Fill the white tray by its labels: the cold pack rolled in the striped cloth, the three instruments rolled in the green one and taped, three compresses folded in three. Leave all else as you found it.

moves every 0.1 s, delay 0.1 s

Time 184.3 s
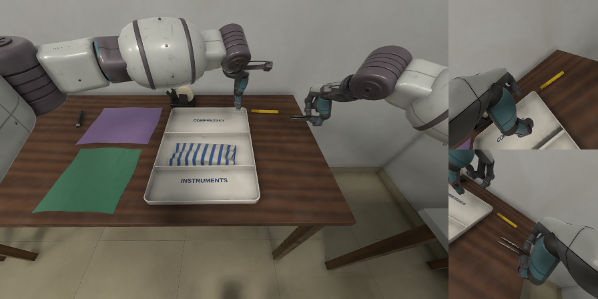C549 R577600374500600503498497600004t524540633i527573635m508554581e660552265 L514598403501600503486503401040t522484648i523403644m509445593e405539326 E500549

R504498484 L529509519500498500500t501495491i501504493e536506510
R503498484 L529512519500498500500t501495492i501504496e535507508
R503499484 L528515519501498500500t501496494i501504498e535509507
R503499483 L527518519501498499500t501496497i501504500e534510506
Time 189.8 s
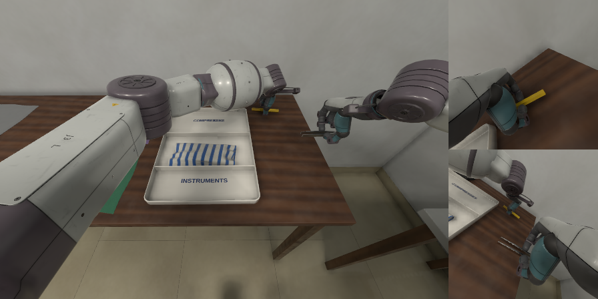C549 R580598353500600503498497600004t524540633i527573635m508554581e667548248 L547631428500600503494503400002t524458633i527427635m509445581e453558331 E500549

L500490501
L500489500
L499486499
L498480498e495486503
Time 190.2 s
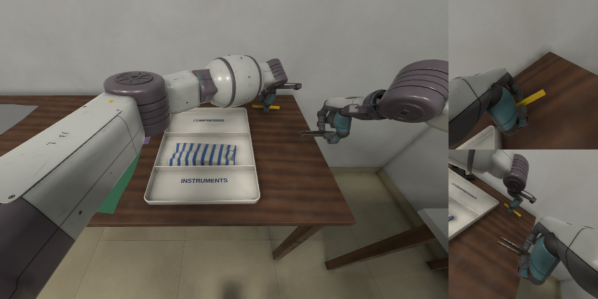C549 R580598353500600503498497600004t524540633i527573635m508554581e667548248 L547627428500600503495503400002t524458633i527427635m509445581e452556332 E500549

L496472497
Rt500504499i500496499m500501499 L493465494
L490463489
L485466485e473480501
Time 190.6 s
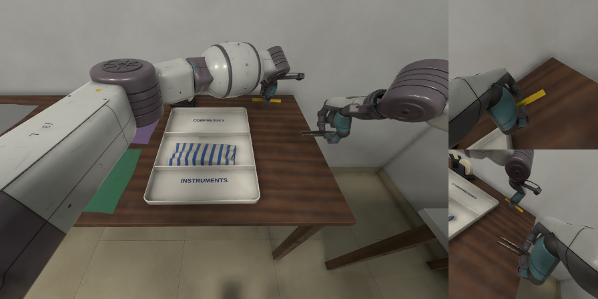C549 R580598353500600503498497600004t524540633i527573635m508555581e667548248 L545616426500600503495503400002t524458633i527427635m509445581e448550332 E500549

L480469479e466480500
L474472473e459482498
L470475468e455485496
L467477466e452487493
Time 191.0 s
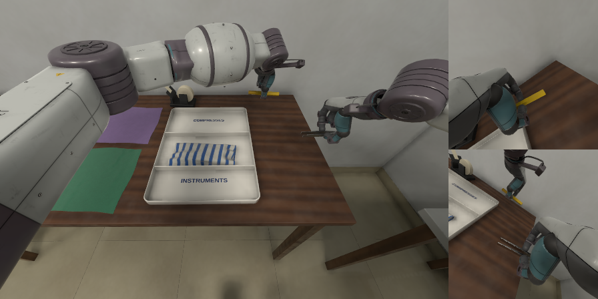C549 R580598353500600503498497600004t524540633i527573636m508555581e667548248 L538602418500600503495503400002t524458633i527427635m509445581e434542332 E500549

L466483464e455490492
L467489464e456492490
L469495465e461495490
L470498466498499500500e463497489
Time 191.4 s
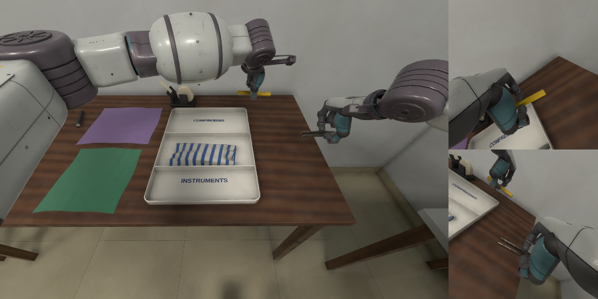C549 R580598353500600503498497600004t524540633i527573636m508555581e667548248 L524595404501600504495504400002t524458633i527427635m509445581e415538329 E500549

L470499466498498500500e464498488
L469499466t501496498e466498487
L469500465499499501500e466499486
L470499465499499501500e467498485
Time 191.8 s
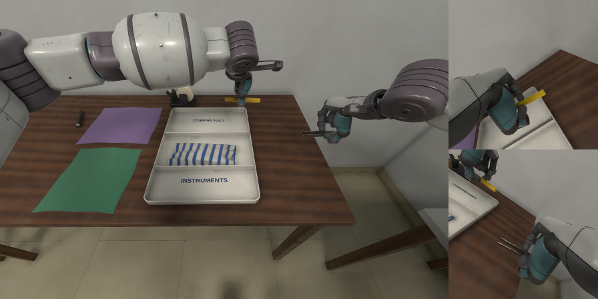C549 R580598353500600503498497600004t524540633i527573636m508555581e667548248 L512594389501600503496503400002t524458633i527427635m509445581e400537324 E500549

L470501464e467499484
L469500464499498500500e466499482
L469501462e467500481
L469500462e469499480
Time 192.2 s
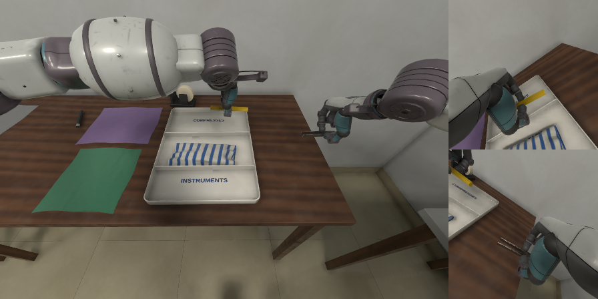C549 R580598353500600503498497600004t524540633i527573636m508555581e667548248 L500593375501600503498503400002t524458633i527427635m509445581e386536317 E500549

L471501464499499501500e470499480
L473501467e474500481
L479501474499499501500e480499485
L485502481
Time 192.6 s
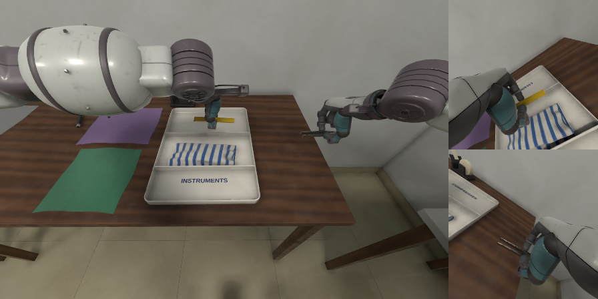C549 R580598353500600503498497600004t524540633i527573636m508555581e667548248 L489593362501600504499504400002t524458633i527427635m509445581e373536308 E500549

L492500491
L497500497
L500501500499499500500
hold
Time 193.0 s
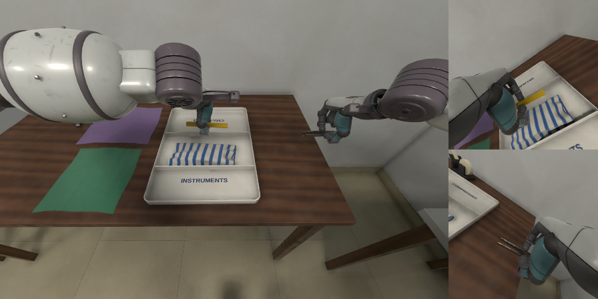C549 R580598353500600503498497600004t524540633i527573636m508555580e667548248 L484593355500600503500503400002t524458633i527427635m509445581e369536305 E500549

L500500500499500500500
hold
hold
hold
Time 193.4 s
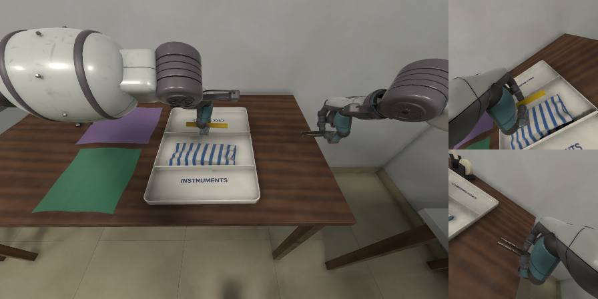C549 R580598353500600503498497600004t524540633i527573636m508555580e667548248 L484593355500600502500502400002t524458633i527427635m509445581e369536305 E500549

B500501500
B499504500
B499507500
B498510500
B498513500
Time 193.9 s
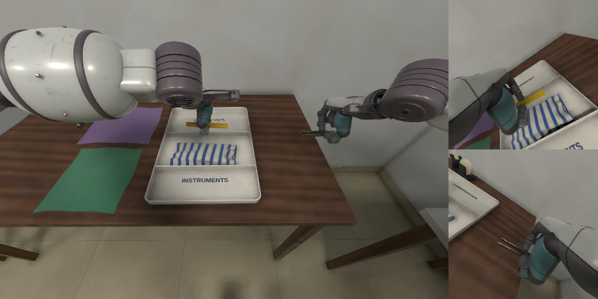C549 R580598353500600503498497600004t524540633i527573636m508555580e666548248 L484593355500600502500502400002t524458633i527427635m509445581e369536305 E500549

B497516500
B497519500
B496522500
B496524500
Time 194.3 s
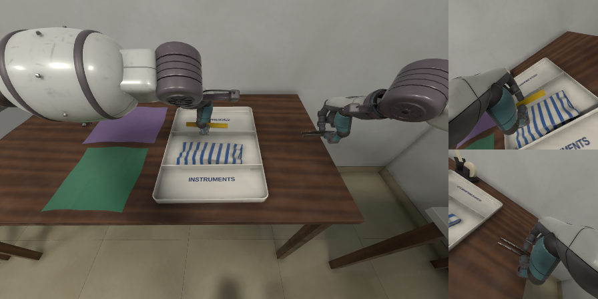C549 R580598353500600503498497600004t524540633i527573636m508555580e665548248 L484593355500600502500502400002t524458633i527427635m509445581e368536305 E500549

B495527500
B495529500
B494531500
B494533500
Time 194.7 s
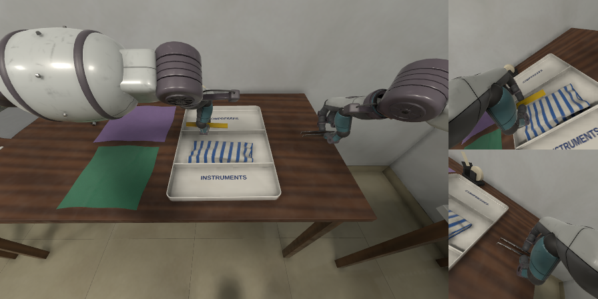C549 R580598353500600503498497600004t524540633i527573636m508555580e666548248 L484593355500600502500502400002t524458633i527427635m509445581e369536305 E500549

B494535501
B494536501
B493537500
B493539500
